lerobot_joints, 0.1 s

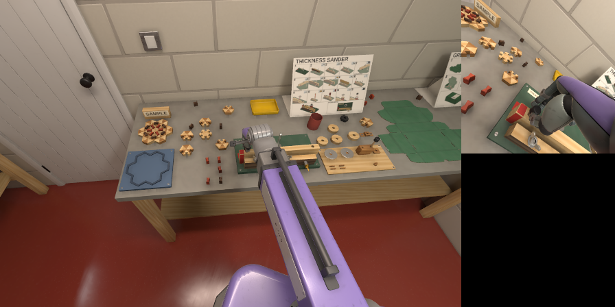R joints -30 86 33 -4 -48 7, 589 323 120, 1 1 -100, 91 42 1, 11, tips 15 33 122, 23 59 122, 6 60 123, -8 29 64, -17 31 56. Torso joints 696. Base. Camera 26 197 828, 57 20 -80, 33 -94 0
{"j1.pos": -30.4, "j2.pos": 85.9, "j3.pos": 33.1, "j4.pos": -4.1, "j5.pos": -48.2, "j6.pos": 7.3, "grip.pos": 12, "thumb_x.pos": 14.8, "thumb_y.pos": 33.2, "thumb_z.pos": 121.6, "index_x.pos": 23.3, "index_y.pos": 58.8, "index_z.pos": 122.1, "middle_x.pos": 6.0, "middle_y.pos": 59.8, "middle_z.pos": 122.7, "ring_x.pos": -7.6, "ring_y.pos": 28.6, "ring_z.pos": 64.2, "little_x.pos": -16.7, "little_y.pos": 30.5, "little_z.pos": 56.4, "t1.pos": 695.8, "forward.pos": 0.0, "left.pos": 0.0, "turn_left.pos": 0.0}

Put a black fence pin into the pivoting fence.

{"j1.pos": -30.4, "j2.pos": 85.3, "j3.pos": 33.1, "j4.pos": -4.1, "j5.pos": -47.5, "j6.pos": 7.3, "grip.pos": 0, "thumb_x.pos": 14.6, "thumb_y.pos": 49.5, "thumb_z.pos": 115.5, "index_x.pos": 22.4, "index_y.pos": 53.8, "index_z.pos": 120.1, "middle_x.pos": 5.5, "middle_y.pos": 48.0, "middle_z.pos": 116.9, "ring_x.pos": -7.8, "ring_y.pos": 28.7, "ring_z.pos": 62.7, "little_x.pos": -16.2, "little_y.pos": 30.6, "little_z.pos": 57.1, "t1.pos": 695.8, "forward.pos": -0.1, "left.pos": -0.2, "turn_left.pos": 0.0}
